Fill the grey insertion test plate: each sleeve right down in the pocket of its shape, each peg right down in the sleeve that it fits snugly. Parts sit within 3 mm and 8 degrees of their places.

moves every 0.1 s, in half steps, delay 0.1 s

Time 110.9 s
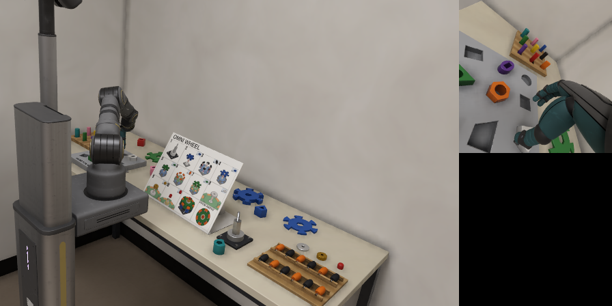C520 R390672720501600501465500594060t512503604i517575605m504575605e397594625

R657432476498494502500
R661436476498494502500
R661440476498494500500
R665444477500494500500
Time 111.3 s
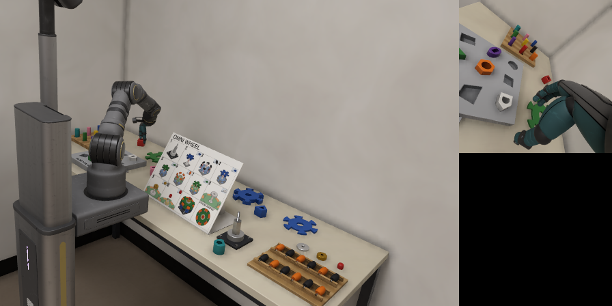C520 R418660715500600500462500592060t512503604i517575605m503575605e414585621

R663448477500494500500
R661454474500494502500e568514499
R653462476
R629470479
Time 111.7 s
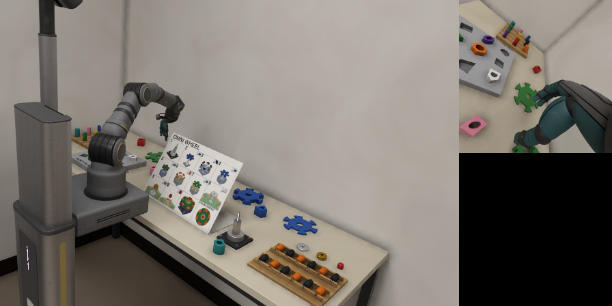C520 R441653712500600500459500591060t512503604i517575605m503575605e422585620

R599478484500498500500
R560486490
hold
hold
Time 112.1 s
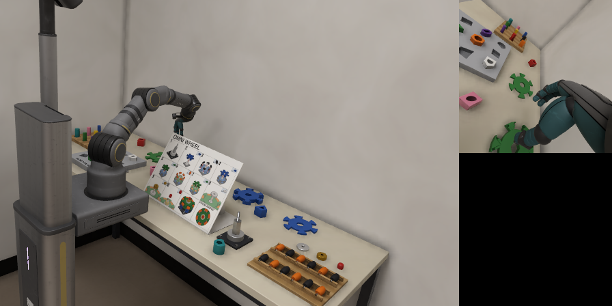C520 R456649709500600500458500591060t512503604i517575605m503575605e431589620

R502500498
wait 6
R500498500
hold
hold
hold
hold
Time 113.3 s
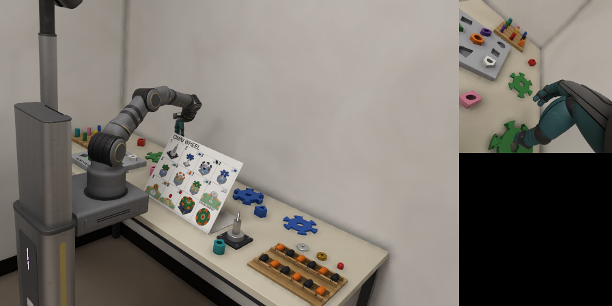C520 R457649709500600500458500591060t512503604i517575605m503575605e431590620

B500495500
B500487500
B500475500
B500465500
B500455500
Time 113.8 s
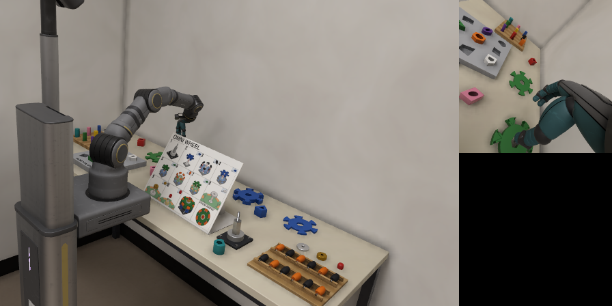C520 R460649706500600500458500591060t512503604i517575605m503575605e435590617

B500448500
B500440500
B501434500
B501429500
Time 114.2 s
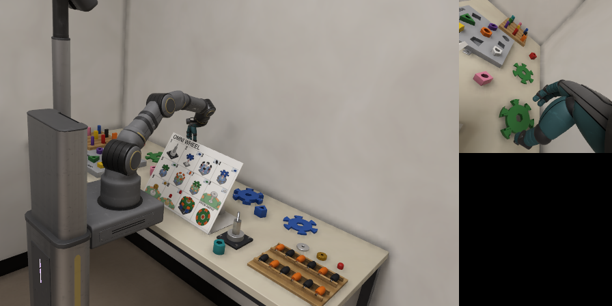C520 R475649693500600500458500591060t512503604i517575605m503575605e450590604

R502500498 B500427500
B500426500
B500426500
B500427500
